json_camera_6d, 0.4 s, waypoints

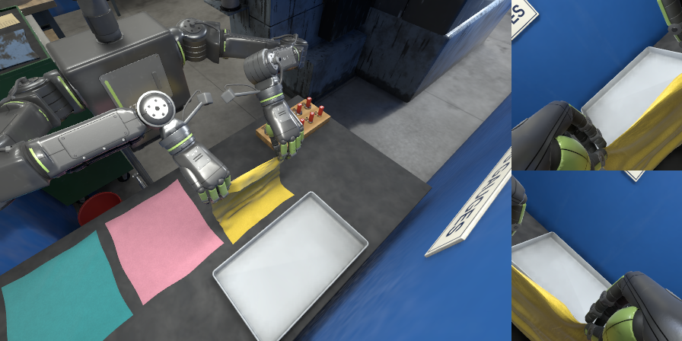R -82 47 571, 10 61 79, 74 48 -47, 0, tips 16 38 124, 21 51 125, 5 47 126, -12 47 122, -27 49 109. L 64 -45 657, 6 63 78, -51 -65 56, 0, tips 16 -43 122, 20 -57 125, 4 -54 124, -13 -52 121, -28 -54 109. Base. Camera 705, -1 -56 -83
{"right": {"position": [-0.082, 0.047, 0.571], "rotation": [0.662, -0.630, 0.406, 0.743, 0.479, -0.468], "gripper": 0.000, "thumb": [0.016, 0.038, 0.124], "index": [0.021, 0.051, 0.125], "middle": [0.005, 0.047, 0.126], "ring": [-0.012, 0.047, 0.122], "little": [-0.027, 0.049, 0.109]}, "left": {"position": [0.064, -0.045, 0.657], "rotation": [-0.856, 0.431, -0.285, -0.514, -0.647, 0.564], "gripper": 0.000, "thumb": [0.016, -0.043, 0.122], "index": [0.020, -0.057, 0.125], "middle": [0.004, -0.054, 0.124], "ring": [-0.013, -0.052, 0.121], "little": [-0.028, -0.054, 0.109]}, "base": [0.000, 0.000, 0.000]}

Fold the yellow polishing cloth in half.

{"right": {"position": [-0.102, 0.047, 0.608], "rotation": [0.665, -0.625, 0.409, 0.734, 0.450, -0.508], "gripper": 0.000, "thumb": [0.017, 0.053, 0.118], "index": [0.020, 0.042, 0.122], "middle": [0.005, 0.043, 0.123], "ring": [-0.012, 0.047, 0.122], "little": [-0.027, 0.049, 0.109]}, "left": {"position": [0.045, -0.044, 0.694], "rotation": [-0.861, 0.423, -0.281, -0.507, -0.680, 0.529], "gripper": 0.001, "thumb": [0.017, -0.052, 0.118], "index": [0.020, -0.049, 0.122], "middle": [0.004, -0.052, 0.123], "ring": [-0.013, -0.052, 0.121], "little": [-0.028, -0.054, 0.109]}, "base": [0.000, 0.000, 0.000]}
